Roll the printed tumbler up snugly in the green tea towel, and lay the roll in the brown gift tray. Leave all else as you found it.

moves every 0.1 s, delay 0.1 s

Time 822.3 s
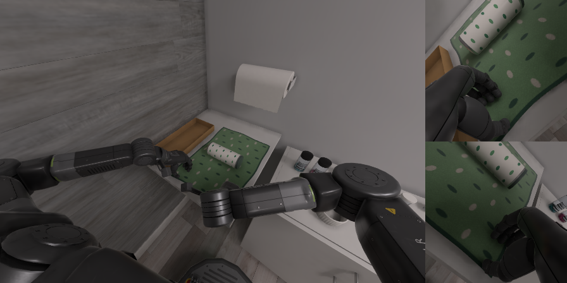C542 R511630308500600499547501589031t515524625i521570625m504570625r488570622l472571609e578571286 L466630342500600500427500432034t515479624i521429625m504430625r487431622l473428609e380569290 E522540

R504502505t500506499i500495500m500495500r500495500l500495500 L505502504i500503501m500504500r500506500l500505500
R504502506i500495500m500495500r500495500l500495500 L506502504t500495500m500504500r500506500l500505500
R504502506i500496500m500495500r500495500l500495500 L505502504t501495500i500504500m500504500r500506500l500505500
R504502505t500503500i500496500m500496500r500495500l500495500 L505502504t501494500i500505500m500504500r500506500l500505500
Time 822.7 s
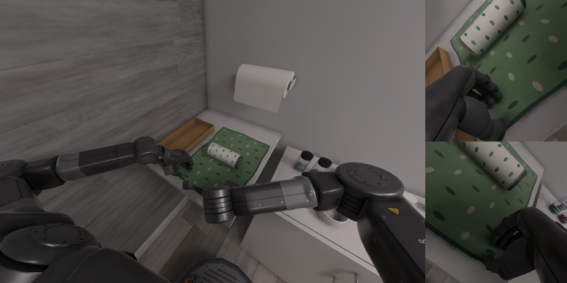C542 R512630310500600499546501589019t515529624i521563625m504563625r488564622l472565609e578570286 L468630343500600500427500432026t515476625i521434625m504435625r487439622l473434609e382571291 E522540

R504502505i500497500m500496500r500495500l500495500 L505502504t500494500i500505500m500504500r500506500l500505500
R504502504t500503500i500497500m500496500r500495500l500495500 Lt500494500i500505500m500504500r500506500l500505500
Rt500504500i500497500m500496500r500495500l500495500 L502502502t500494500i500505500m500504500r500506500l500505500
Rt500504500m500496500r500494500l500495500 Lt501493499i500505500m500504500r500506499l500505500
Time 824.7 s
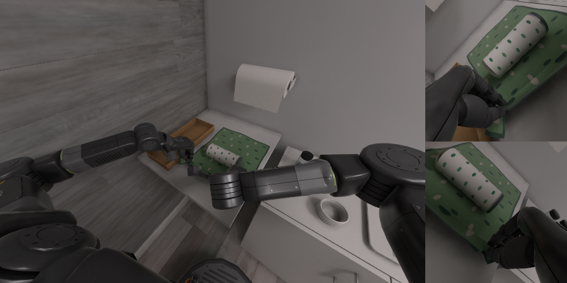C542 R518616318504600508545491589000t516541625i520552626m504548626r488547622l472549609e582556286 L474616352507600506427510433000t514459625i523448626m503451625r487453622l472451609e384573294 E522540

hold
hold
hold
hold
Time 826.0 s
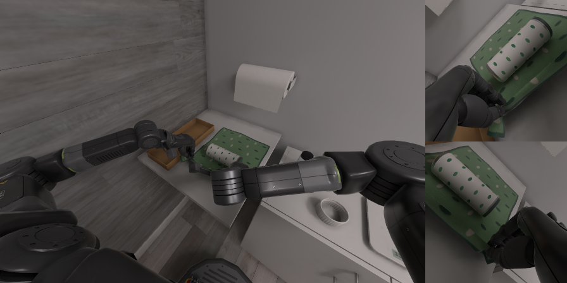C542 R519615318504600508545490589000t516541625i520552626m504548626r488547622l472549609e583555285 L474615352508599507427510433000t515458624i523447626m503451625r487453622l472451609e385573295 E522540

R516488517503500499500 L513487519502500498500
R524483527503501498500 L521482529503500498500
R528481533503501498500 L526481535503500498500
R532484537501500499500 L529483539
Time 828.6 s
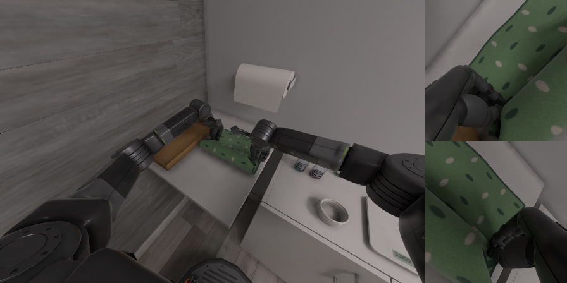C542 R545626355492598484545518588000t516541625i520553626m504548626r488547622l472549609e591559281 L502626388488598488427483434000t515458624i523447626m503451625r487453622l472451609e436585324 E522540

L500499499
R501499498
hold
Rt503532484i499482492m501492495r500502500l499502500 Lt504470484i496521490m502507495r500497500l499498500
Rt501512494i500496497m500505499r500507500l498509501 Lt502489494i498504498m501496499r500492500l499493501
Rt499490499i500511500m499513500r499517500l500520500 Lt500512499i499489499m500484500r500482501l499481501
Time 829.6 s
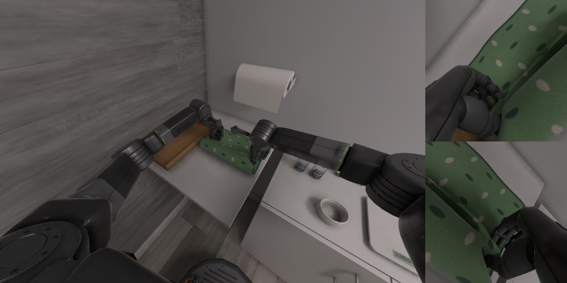C542 R545626354492598484545518587029t515524624i521569625m504567625r487568622l472570610e591559281 L502626388487598488427483434030t515476625i521430625m504432625r487433622l472429610e436585324 E522540

Rt500501501 Lt500499500i500501500
R503497500 L501496501
R507493503t500501500 L502492504501500500500
R508482504504500498500 L504481506503500498500
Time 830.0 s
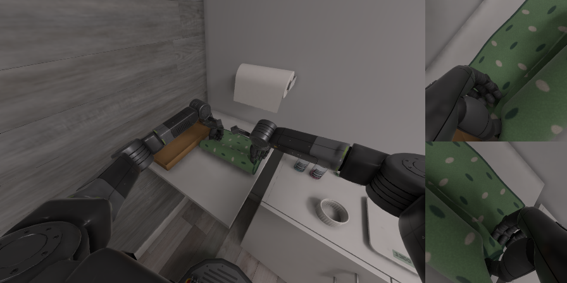C542 R546625355492598484545518588031t515524625i521569625m504569625r487570622l473572609e591559281 L502626389487598488427483434031t515476625i521431625m504431625r487430621l472428609e437585324 E522540

R506469503508500496500 L504468505506499494500
R506459497511500495500 L502462498510499491500
R510456489512500494500 L501464488512498489500
R516463477511499494500 L499476475513497488500
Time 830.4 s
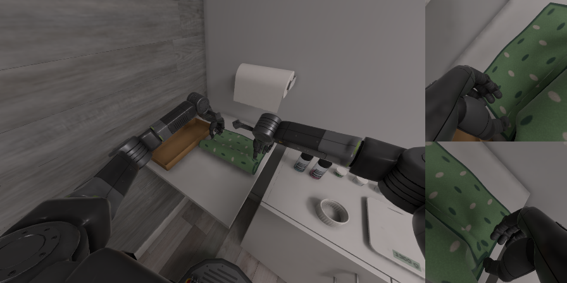C542 R549613356497600495546505589030t515524624i521569625m504569625r487570622l473572609e596551278 L503614390496600498427496432030t515476625i521431625m504431625r487430621l472428609e430584323 E522540

R522472465509499495500 L499490462513495487500
R526479457507499497500 L499502453513494488500
R527481454506499497500 L499505450513494488500
R527482453506500497500 L499506450513494488500
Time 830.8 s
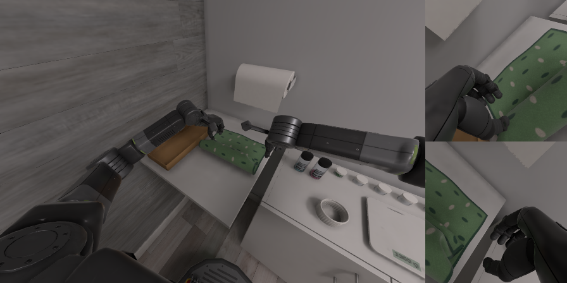C542 R558602343504600509544491589030t515524624i521569625m504569625r487570622l473572609e611544267 L504611376513598517433521429030t515476625i521431625m504431625r487430621l472428609e413592312 E522540

R526482454506500496500 L498507451512494488500
R526483454506499496500 L498506457511495489500
R526483455506499497500 L499504467508496492500
R523485460505499498500 L500503480505498495500
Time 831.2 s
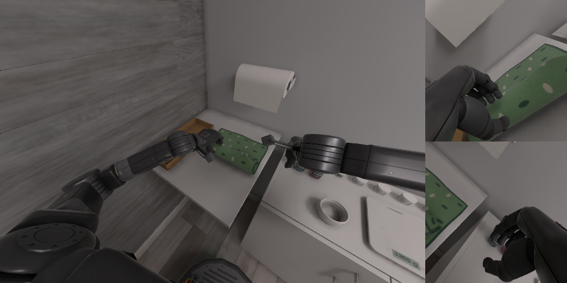C542 R569595325509598518543480588030t515524624i521569625m504569625r487570622l473572609e623542251 L503613359526590535444543429030t515476625i521431625m504431625r487430621l472428609e404600300 E522540

R518488470503500498500 L501501491
R510493482502500498500
R504497493
hold
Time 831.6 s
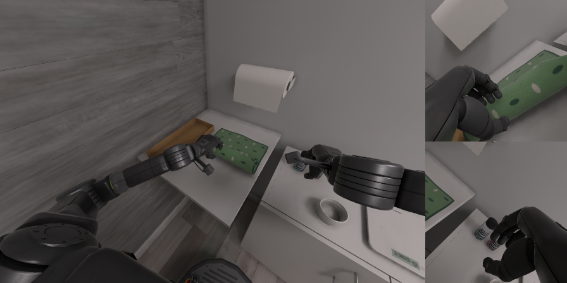C542 R575591315511597523542474587030t515524624i521569625m504569625r487570622l473572609e627541242 L503613356529588538446547430030t515476625i521431625m504431625r487430621l472428609e403602298 E522540

R500500500499500500500
hold
hold
hold
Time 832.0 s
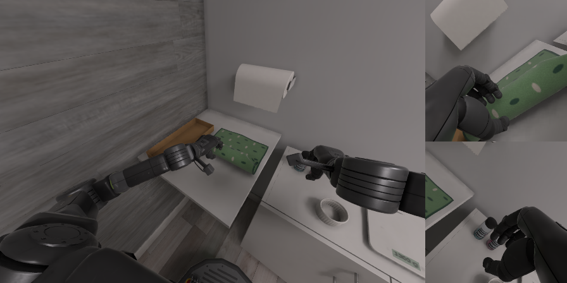C542 R575591315511597523542475587030t515524624i521569625m504569625r487570622l473572609e627541242 L503613356528588537446547430030t515476625i521431625m504431625r487430621l472428609e403602298 E522540

hold
R500499500 L499499499
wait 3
Li500499500
Lt518491500i501486501m500494502r500499501
Lt541474491i502464496m500471504r499488502l499495500
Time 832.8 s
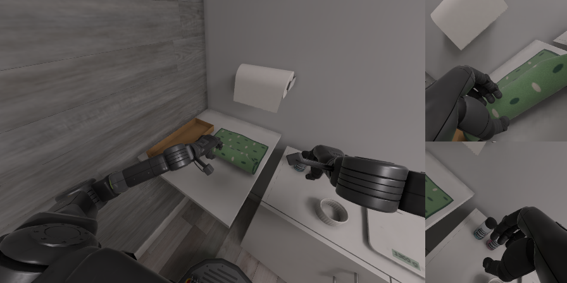C542 R575591315511597523542475587030t515524624i521569625m504569625r487570622l473572609e627541242 L503613356528588537446547430031t516476625i521430625m504430625r487430621l472428609e403602298 E522540

Lt549455475i504442483m500447498r498464500l495484498
Lt531443461i504448476m500437483r496441486l490464488
Lt501445458i503469480m501449474r497446478l490459479
Lt487464472i501488490l494473483
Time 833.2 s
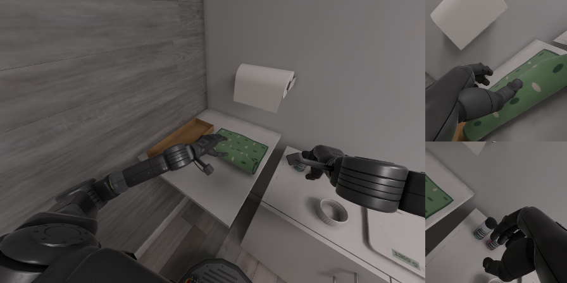C542 R575591315511597523542475587030t515524624i521569625m504569625r487570622l473572609e627541242 L503613356528588537446547430040t572422593i526367607m504367619r484380616l464400603e403602298 E522540

Lt487485489i501493493m500488489l498489491
Lt492496499i501495495r499493493l499494493
L499502499m500498498
L498513496
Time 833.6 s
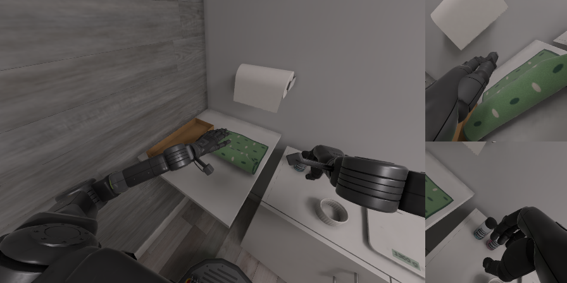C542 R575591315511597523542475587030t515524624i521569625m504569625r487570622l473572609e627541242 L503613356528588537446547430029t556397575i527357598m504347603r483358600l460379587e403602297 E522540

L496526494t499499500l500499499e494506487
L496536493e494510483
L496540495e497513481
L498535497500499500500e501513484
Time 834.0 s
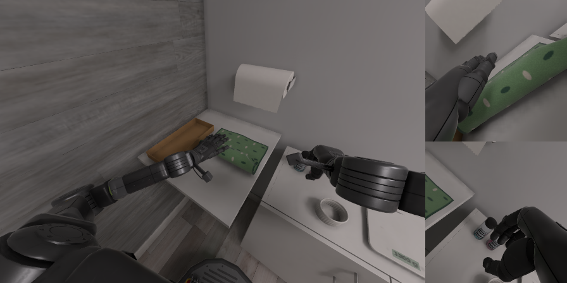C542 R575591315511597523542475587030t515524624i521569625m504569625r487570622l473572609e627541242 L502625354528588537446547430029t555396575i527357597m504347602r482356598l460377585e401605291 E522540

L502526502t501500500e505511491
L508513510
L513506517500500500500t501500500r500500501
L516503521t497499500
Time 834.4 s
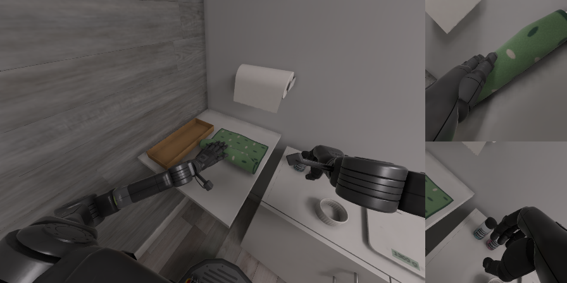C542 R575591315511597523542475587030t515524624i521569625m504569625r487570622l473572609e628541243 L503633357529588539447548430032t557397575i527354594m504346601r482353595l460377585e405609291 E522540

L518502523t498499500i500503504r500502503
L519501523t500500499
L519502523t501500500i500502503r501503503l500502503
L519502525l500503504
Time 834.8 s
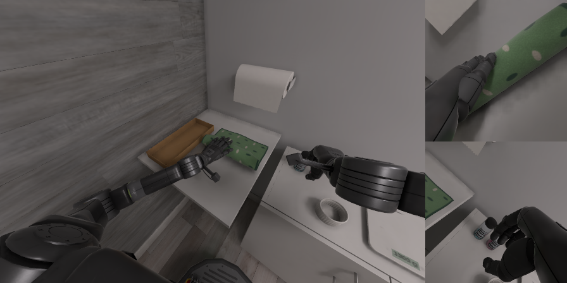C542 R575591315511597523542475587030t515524624i521569625m504569625r487570622l473572609e627541243 L510633366529588539447548430029t555395573i527357597m504347602r482354597l460376583e414611297 E522540

L521502528r501501500
L525504533i499501500r500499499
L528504538t501502503i500500499r499499499
L530504540i500500499l500499499
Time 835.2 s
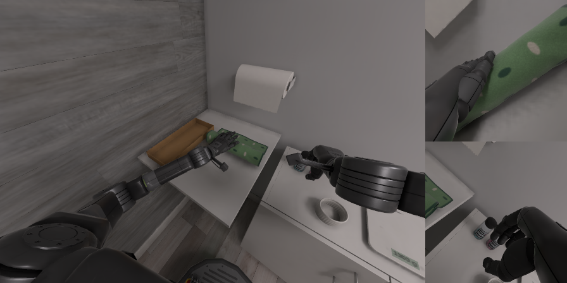C542 R575591315511597523542475587030t515524624i521569625m504569625r487570622l473572609e627541243 L520632378530587538448549430026t554394571i526359600m504347602r483356598l460378587e426610306 E522540

L530505539t502503504i500501500e540488525
L530505539t502503504i500497495
L530505539t502504504
L530507538t502503503
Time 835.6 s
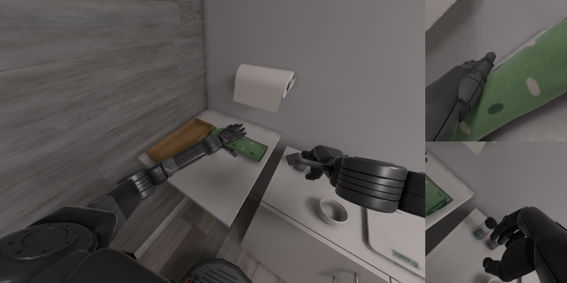C542 R575591315511597523542475587030t515524624i521569625m504569625r487570622l473572609e627541243 L532632394530588537447548430027t555396575i526361602m504347602r482356598l460377586e442604315 E522540

L529507537
L524507530
L518503522i500501500
L511491514t501500500i501497496
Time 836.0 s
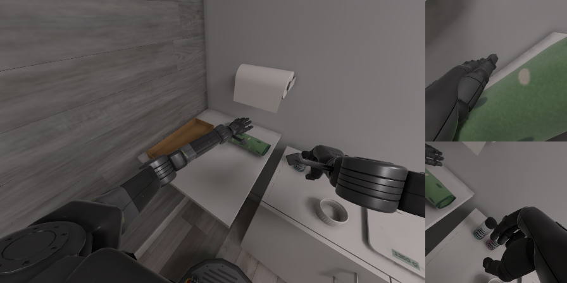C542 R575591315511597523542475587030t515524624i521569625m504569625r487570622l473572609e627541243 L542632407529589536447546429030t556398577i526359601m504347602r482356598l460377586e458595321 E522540

L504480506
L490478488t500498498
L475485469t499498497
L466494457i500501500e446523486
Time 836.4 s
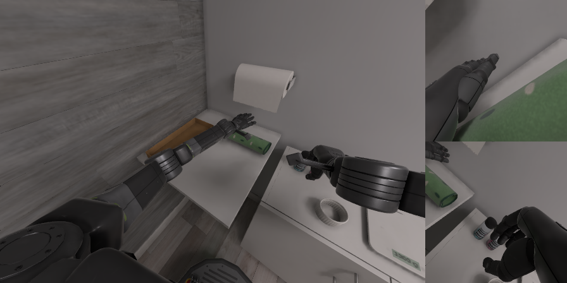C542 R574591314511597523542475587030t515524624i521569625m504569625r487570622l473572609e627541242 L541626406528588537447547430030t557397576i527359601m504347602r482356598l460377586e451597319 E522540

L464496454t500499499i500497496
L464499453t499499500
L466499455t501500500
L473499463
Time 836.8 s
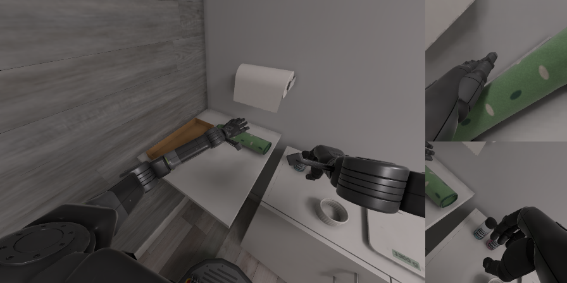C542 R575591315511597523542475587030t515524624i521569625m504569625r487570622l473572609e627541242 L528625388528588539447548430028t556396574i526360601m504347602r482356598l460377586e431604312 E522540

L480499473
L489500485i500501500
Lt499500500i500497496
hold
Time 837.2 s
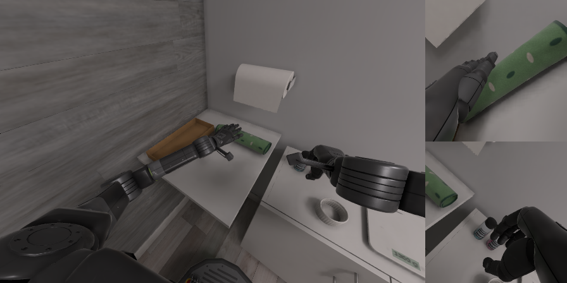C542 R575591315511597523542475587030t515524624i521569625m504569625r487570622l473572609e627541242 L521625379528588538447548430028t557397574i526361602m504347602r482356598l460377586e424606308 E522540

L500499499
hold
Li500501500
L500500500i501497496
